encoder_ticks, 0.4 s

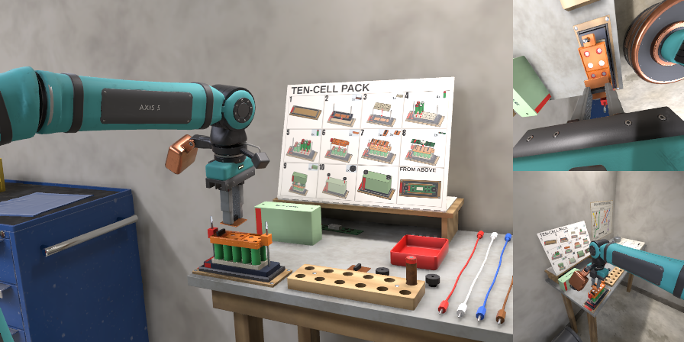R joints -22 -15 112 6 80 -106, 471 189 125, 1 12 -99, -80 -60 -8, 25. Base. Camera 140 -806 412, 36 91 -19, 92 -38 -7
1802,1874,3320,2121,2960,838,25,0,0,2048

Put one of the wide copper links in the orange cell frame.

1802,1874,3343,2122,2937,835,18,0,0,2048
